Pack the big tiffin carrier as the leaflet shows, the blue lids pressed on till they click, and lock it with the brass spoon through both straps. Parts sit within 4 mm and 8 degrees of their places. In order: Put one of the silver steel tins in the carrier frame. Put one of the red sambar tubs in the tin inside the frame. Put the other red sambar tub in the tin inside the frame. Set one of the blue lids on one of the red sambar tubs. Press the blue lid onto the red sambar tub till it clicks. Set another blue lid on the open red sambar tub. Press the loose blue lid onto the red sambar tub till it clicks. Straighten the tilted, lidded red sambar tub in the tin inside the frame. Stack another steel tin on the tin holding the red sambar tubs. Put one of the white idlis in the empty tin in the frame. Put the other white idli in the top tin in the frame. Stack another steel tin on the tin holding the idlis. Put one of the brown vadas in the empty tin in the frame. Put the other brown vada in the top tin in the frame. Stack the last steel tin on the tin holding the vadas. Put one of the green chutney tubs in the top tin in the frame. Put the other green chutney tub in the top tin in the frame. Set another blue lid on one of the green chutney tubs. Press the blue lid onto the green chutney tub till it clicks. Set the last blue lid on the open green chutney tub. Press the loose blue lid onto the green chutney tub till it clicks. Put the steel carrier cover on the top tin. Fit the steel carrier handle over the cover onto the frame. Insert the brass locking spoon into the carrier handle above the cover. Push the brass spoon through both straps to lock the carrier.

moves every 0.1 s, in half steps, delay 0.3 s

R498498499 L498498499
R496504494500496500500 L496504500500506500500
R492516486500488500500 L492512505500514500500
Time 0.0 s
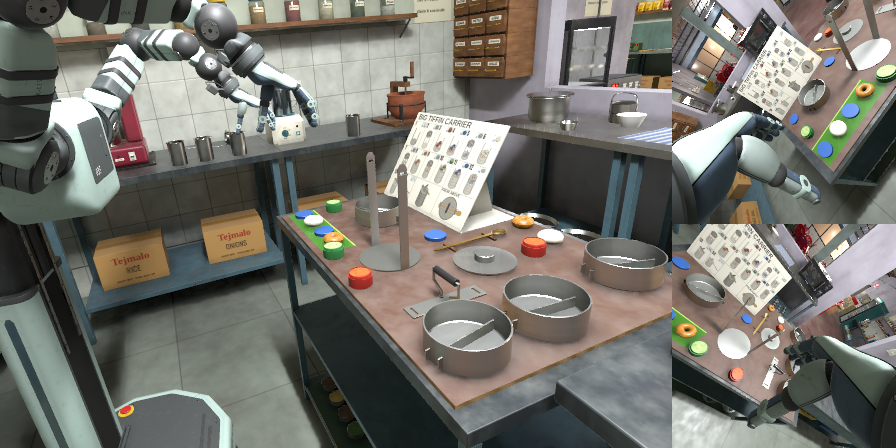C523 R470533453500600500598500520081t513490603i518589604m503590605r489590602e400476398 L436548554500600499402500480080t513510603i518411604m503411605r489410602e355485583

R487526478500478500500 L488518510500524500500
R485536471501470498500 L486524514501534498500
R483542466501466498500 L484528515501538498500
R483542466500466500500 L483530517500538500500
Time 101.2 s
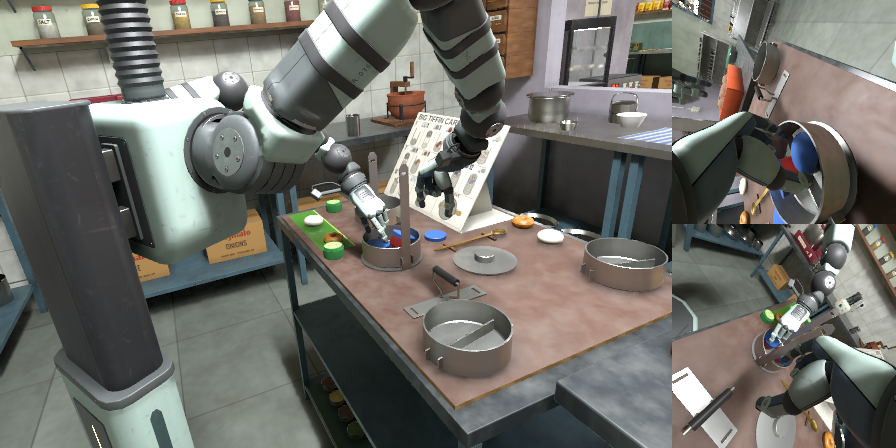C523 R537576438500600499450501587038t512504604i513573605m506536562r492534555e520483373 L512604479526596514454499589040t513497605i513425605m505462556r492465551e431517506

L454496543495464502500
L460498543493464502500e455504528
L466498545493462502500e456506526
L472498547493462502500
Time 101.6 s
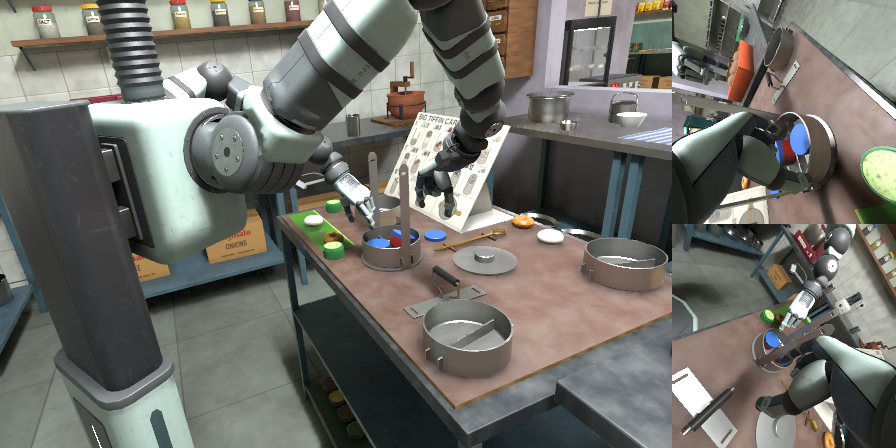C523 R537576438500600499450501587038t512504604i513573605m506536562r492534555e520483373 L504598485521596516436501577040t513497605i513425605m505463562r492466555e421512513

L480496548494464500500
L489494547494464500500
L495494547494464500500
L503494548494464500500
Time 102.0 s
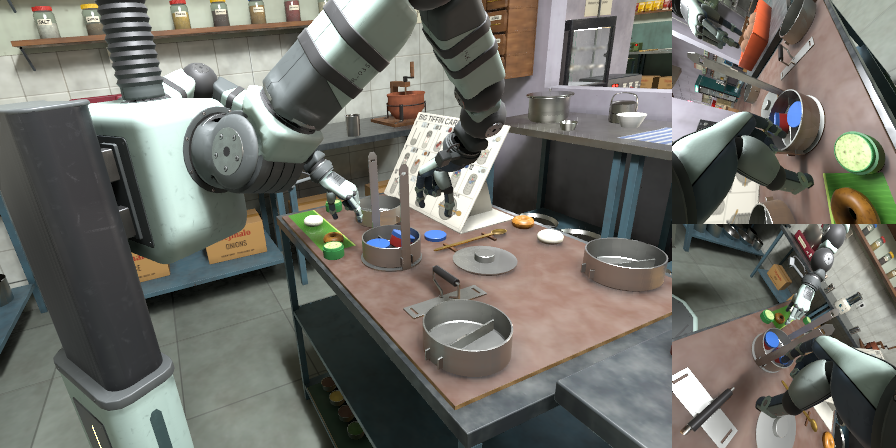C523 R537576438500600499450501587038t512504604i513573605m506536562r492534555e520483373 L496598496514598516415504553040t513497605i513425605m505463562r492466555e412512518

L506494547494464498500
L510496548494462498500
L511498549494462498500
L513500545495464496500
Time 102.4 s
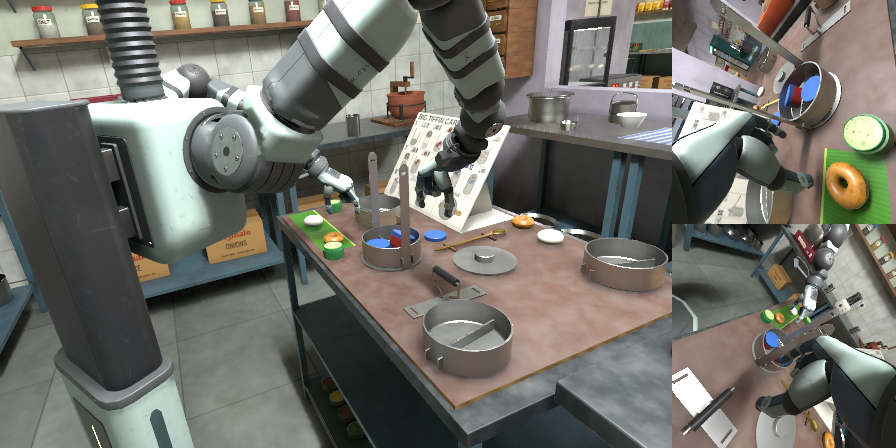C523 R537576438500600499450501587038t512504604i513573605m506536562r492534555e520483373 L495597507510599514404506527040t513497605i513425605m505463562r492466555e408513520

L514500544495464496500e513520500
L516500542495464496500
L517500541495464496500
L520498537496464494500
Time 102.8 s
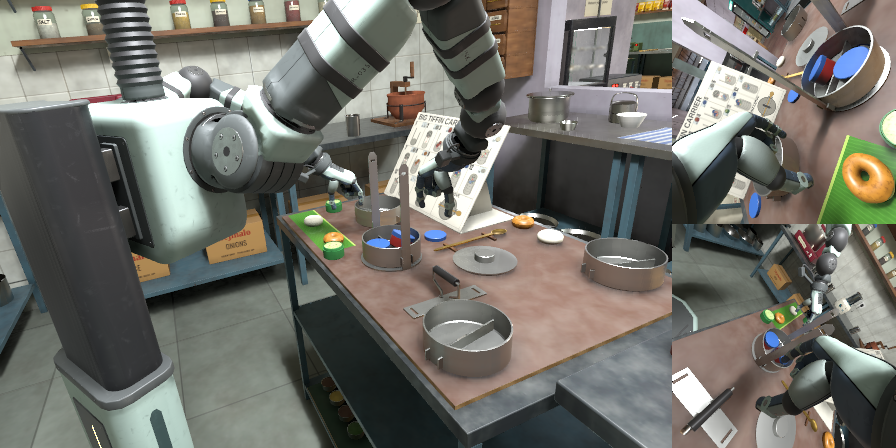C523 R537576438500600499450501587038t512504604i513573605m506536562r492534555e520483373 L497597518508599512400508499040t513497605i513425605m505463562r492466555e409514520

L521496536498464495500
L520492531498462495500
L523490530496462494500
L524490528496464494500
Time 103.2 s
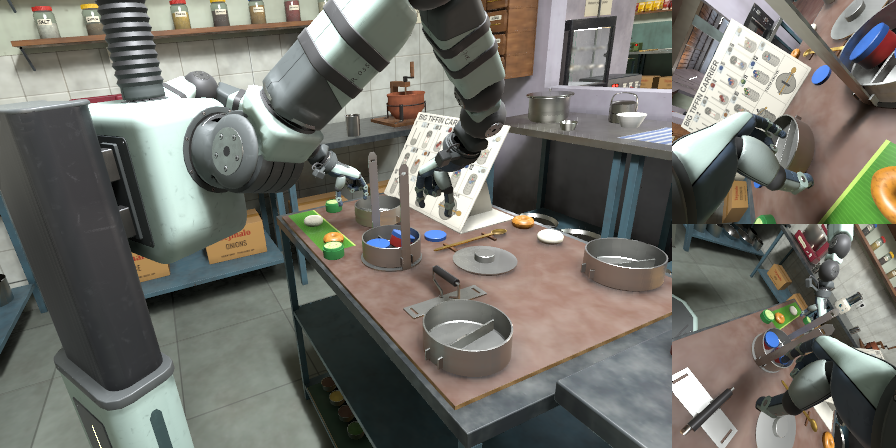C523 R537576438500600499450501587038t512504604i513573605m506536562r492534555e520483373 L502597527508599510405511471040t513497605i513425605m505463562r492466555e412517519

L522492526498464493500
L521500523500466494500
L522510521500468496500
L516524515500478496500
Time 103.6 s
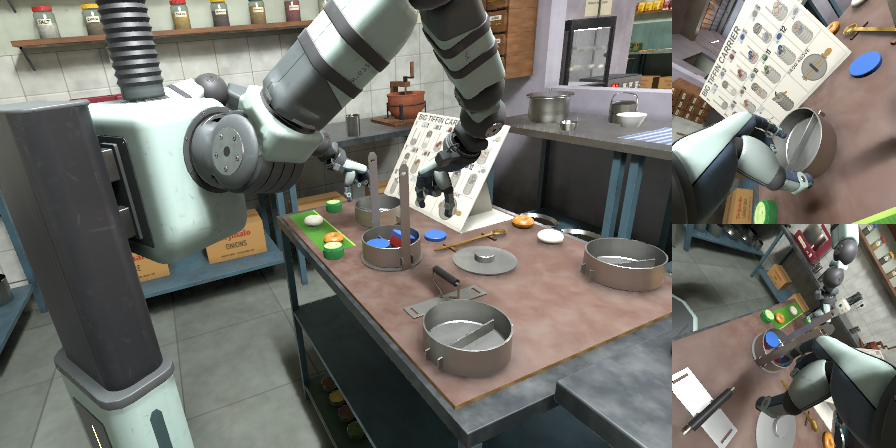C523 R537576438500600499450501587038t512504604i513573605m506536562r492534555e520483373 L507595534509599509417513445040t513497605i513425605m505463562r492466555e419519516

L508530507499488497500
L499520504501494498500
L497506501501498498500
L496500499
